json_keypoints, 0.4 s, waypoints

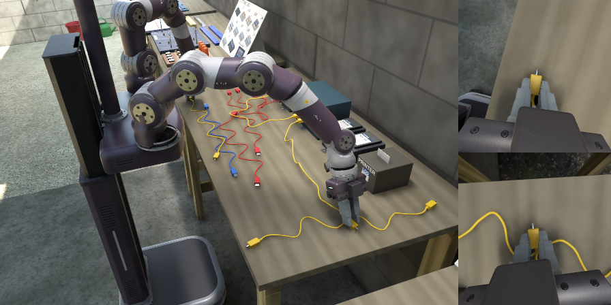R 511 -514 20, 5 -36 -93, -99 -14 0, 16. L 264 453 18, -6 43 -90, 99 11 -1, 16. Base. Camera 29 -1123 732, 21 81 -55, 96 -29 -6
{"right": {"points": [505.1, -470.3, 131.6, 528.9, -511.3, 20.0, 493.4, -516.5, 20.0]}, "left": {"points": [270.8, 401.3, 125.7, 282.0, 455.1, 17.5, 246.3, 451.1, 17.8]}, "base": [0.0, 0.0, 0.000]}

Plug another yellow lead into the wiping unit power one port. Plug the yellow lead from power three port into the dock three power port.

{"right": {"points": [499.8, -422.0, 234.8, 529.0, -455.9, 123.0, 511.4, -465.3, 123.0]}, "left": {"points": [299.6, 341.5, 236.6, 325.4, 388.8, 128.9, 306.4, 395.2, 129.0]}}
